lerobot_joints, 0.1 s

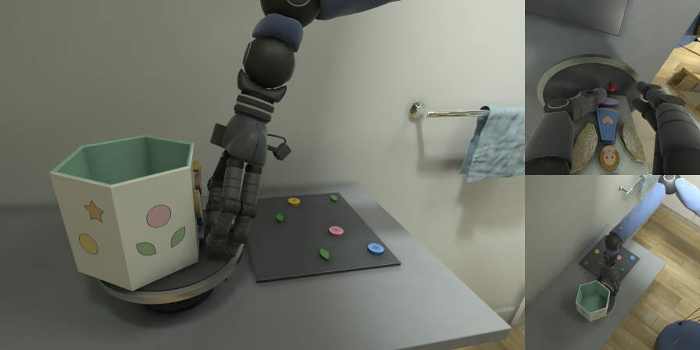R joints 86 36 -105 101 -55 7 -13, 734 -39 130, -6 39 -92, -97 18 14, 47, tips 0 -22 177, 15 50 187, -15 46 180. Torso joints 819. Camera 346 129 408, 76 -50 -42, -54 -84 2
{"j1.pos": 86.5, "j2.pos": 35.5, "j3.pos": -104.8, "j4.pos": 101.2, "j5.pos": -54.7, "j6.pos": 6.8, "j7.pos": -12.9, "grip.pos": 31, "thumb_x.pos": 0.0, "thumb_y.pos": -22.0, "thumb_z.pos": 176.8, "index_x.pos": 15.2, "index_y.pos": 50.3, "index_z.pos": 186.6, "middle_x.pos": -15.2, "middle_y.pos": 45.7, "middle_z.pos": 180.1, "t1.pos": 818.9}

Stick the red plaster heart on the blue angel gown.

{"j1.pos": 86.8, "j2.pos": 34.1, "j3.pos": -104.4, "j4.pos": 100.3, "j5.pos": -57.4, "j6.pos": 7.0, "j7.pos": -6.8, "grip.pos": 30, "thumb_x.pos": 0.0, "thumb_y.pos": -21.3, "thumb_z.pos": 176.8, "index_x.pos": 15.2, "index_y.pos": 40.3, "index_z.pos": 186.6, "middle_x.pos": -15.2, "middle_y.pos": 51.6, "middle_z.pos": 179.0, "t1.pos": 818.9}
